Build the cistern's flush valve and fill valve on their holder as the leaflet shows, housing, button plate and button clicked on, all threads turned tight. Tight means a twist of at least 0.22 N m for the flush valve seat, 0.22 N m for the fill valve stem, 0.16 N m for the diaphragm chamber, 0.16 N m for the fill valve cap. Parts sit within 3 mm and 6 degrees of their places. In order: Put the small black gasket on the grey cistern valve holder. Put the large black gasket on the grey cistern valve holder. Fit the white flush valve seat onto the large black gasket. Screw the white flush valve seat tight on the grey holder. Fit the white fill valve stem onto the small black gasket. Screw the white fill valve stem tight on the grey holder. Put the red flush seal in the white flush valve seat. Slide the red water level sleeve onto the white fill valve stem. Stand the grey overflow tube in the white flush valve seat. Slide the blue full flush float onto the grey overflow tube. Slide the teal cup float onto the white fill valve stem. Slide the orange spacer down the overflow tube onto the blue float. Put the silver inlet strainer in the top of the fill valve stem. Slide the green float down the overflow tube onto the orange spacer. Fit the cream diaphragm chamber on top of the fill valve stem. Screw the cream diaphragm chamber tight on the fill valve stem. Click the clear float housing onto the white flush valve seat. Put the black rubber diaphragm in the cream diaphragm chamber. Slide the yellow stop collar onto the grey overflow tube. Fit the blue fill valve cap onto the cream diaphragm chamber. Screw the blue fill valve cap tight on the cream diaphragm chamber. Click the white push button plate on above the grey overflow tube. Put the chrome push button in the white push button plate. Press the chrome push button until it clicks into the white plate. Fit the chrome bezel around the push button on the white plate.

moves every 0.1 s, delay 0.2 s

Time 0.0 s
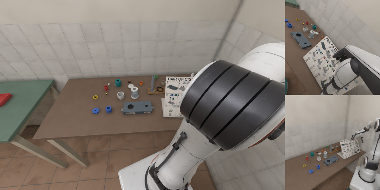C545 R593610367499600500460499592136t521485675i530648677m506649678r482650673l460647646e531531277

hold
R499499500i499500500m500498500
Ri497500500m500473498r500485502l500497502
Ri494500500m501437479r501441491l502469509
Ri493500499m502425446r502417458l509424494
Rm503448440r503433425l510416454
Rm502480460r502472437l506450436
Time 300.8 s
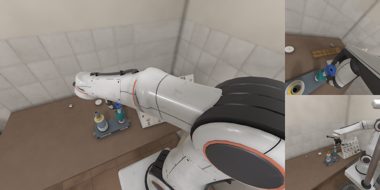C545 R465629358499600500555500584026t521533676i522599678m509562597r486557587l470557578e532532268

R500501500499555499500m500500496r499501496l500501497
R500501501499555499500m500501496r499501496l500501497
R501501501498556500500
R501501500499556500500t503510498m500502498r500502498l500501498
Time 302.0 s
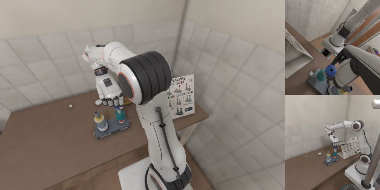C545 R465630358500600501560500420029t520532677i521601678m509563589r486559580l469559573e502540303

R500498499501442499500t500495500i500505500m500499506r500499505l501498503
R501498499501442499500t501496500i500503500m500499508l500499505
R501498499500442499500m500500509l501498507
R501498500500442500500t501500500m500500509r500499507
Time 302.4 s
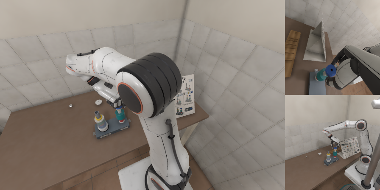C545 R465630358499600500600501492035t520528677i521605678m509562593r486558583l469558575e504536292

R501498500501443500500m500500507
R501498499501444501500m500500505r500500506l500500502
R501498498501446501500t501506500i500494500r500500504l501499504
R501499499501449501500
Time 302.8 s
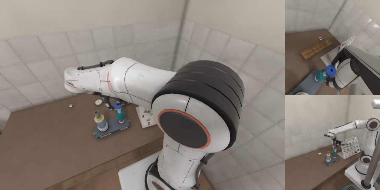C545 R465630358500600499570501571036t521527677i521606678m509562604r486557591l469556581e520531277

R501499499501455501500t500505500i500494500
R501498500501472502500t500504500i500494500
Rt500501499i500496499
Rt500505499i501493498m500500498r499501497l500500498
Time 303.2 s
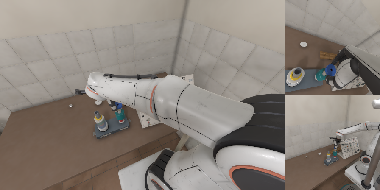C545 R465630358501600499507501600028t522532677i521601679m509562605r486557594l470555585e538533262

Rt500508498i501490497m500499495r500500496l501500496
R500499499501503500500t500509498r500500496
R500499499500520500500m500500495r500500496l501501496
R500499500500538500500t501508499i501490499m500500495r500500496l501501496
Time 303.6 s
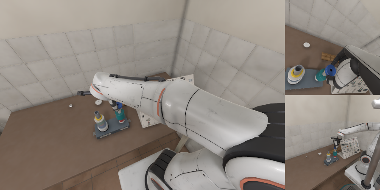C545 R465630358500600499505501600025t521533676i522599678m509561602r486557591l470556582e540534259

R500499500500549500500m500500496r500500496
R500500500500553500500i501490498m500500496r500501496l500501497
R500500500499555499500m500500496r499501496l500501497
R500500500499556499500m500500496r499501496l500501497
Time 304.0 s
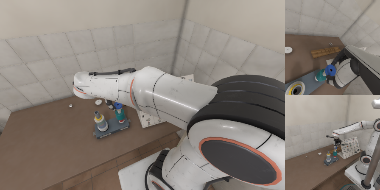C545 R465630358498600500558501581025t521534676i522599678m509561596r486557586l471557577e531531268

R500501500499556499500m500501496l500501497
R500501500498555499500r500502498l500501498
R500501500498555500500
R501501500499555500500m500502499r500502498l500501499
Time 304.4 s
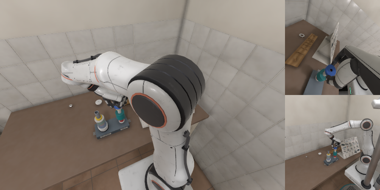C545 R465630358499600502599501511025t521534676i521599678m509562590r486558581l469558573e511533284

R501501500499556500500
R501501500499555501500t501507499i501492499r499501499
R501500500499543501500t501503499i501496499m500499500
R501500500499525501500t500499500i500500499r500499501
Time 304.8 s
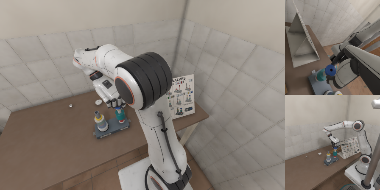C545 R465630358501600502575501433026t521534676i521599678m509564589r486560580l469559572e502538299

R501500500499495501500t500499500i500501500
R502500500499464501500t500498500i500501500
R501499499499446501500t500498500i500502500
R501499499500442500500t500496500i500503500
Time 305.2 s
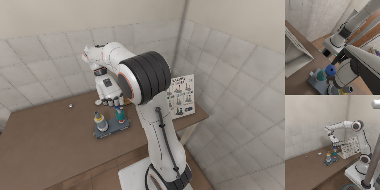C545 R464630358500600501562500422028t521532676i521601678m509563589r486559580l469559572e502540303

R501498499500441499500t500496500i500504500m500499507r500500505l500500504
R501498499500441499500m500497510r500499505l500498505
R501498499501443500500m500499512r500498510l501497508
R501498499501442500500m500500508r500499507l501498505
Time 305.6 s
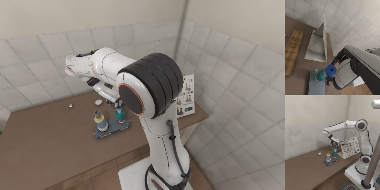C545 R465630358499600499600501497034t521528676i521605678m509562593r486559583l469559575e505536292

R501498499501443500500m500501505r500500506l500500504
R501498499500444500500i500501500m500501503r500500504l501499504
R501498499500447501500t500505500i500496500
R501498500501450501500r500500501
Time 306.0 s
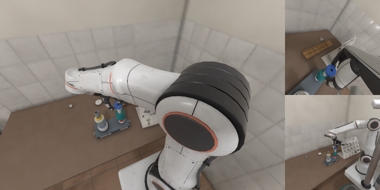C545 R465630358500600499567501574035t521527676i521606678m509561604r486557592l469557582e522531276

R501498500502457501500
R501498499502476502500t500503500i500496500
Rt500503500
Ri500501500
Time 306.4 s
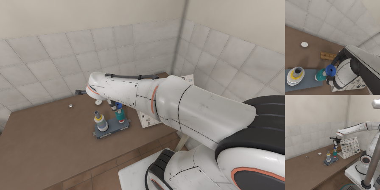C545 R464630358501600499506501600029t521532676i522602678m509562605r486557594l470555584e539533261

Rt500499500i499500500
R501500500500506500500t500502500i500496500m499500499r500500499
R501500501500524500500t501507499i501492499m500500496r500500496l500501497
R501501501500541500500t501509498i501490498m500500495l501501496
